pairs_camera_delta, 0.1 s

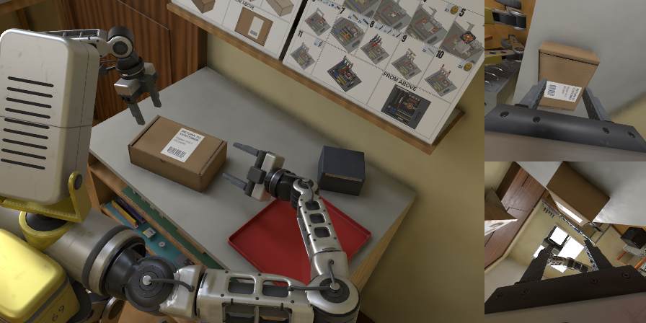R -21 0 1059, -77 -36 54, -33 93 14, 70. L -254 -136 1167, 18 72 67, 43 -67 60, 70. Base. Camera 929, 7 -69 -72

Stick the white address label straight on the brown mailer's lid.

R: position x=+0 y=+0 z=+0 | L: position x=-44 y=-29 z=+9 rotation rx=-3.6 ry=+2.9 rz=-3.1 | base forward=+0 left=+0 turn_left=+0.0
